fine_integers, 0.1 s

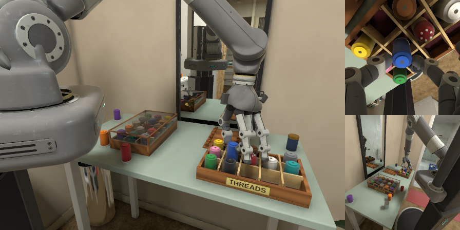R 534 86 101, -10 -5 -99, 12 -99 4, 30, tips 0 -29 176, 30 94 176, 0 25 178, -30 95 176. Base. Camera 222 -392 375, 23 92 -32, 97 -24 -1
53436,8595,10146,30834,1796,-1562,3039,0,-2868,17555,3034,9443,17611,0,2501,17789,-3035,9497,17622,0,0,0

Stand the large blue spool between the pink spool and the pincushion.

53377,8608,8071,30839,1797,-1515,1499,0,-2017,17305,3034,9403,17628,0,1146,17385,-3034,9529,17629,-7,1,-1
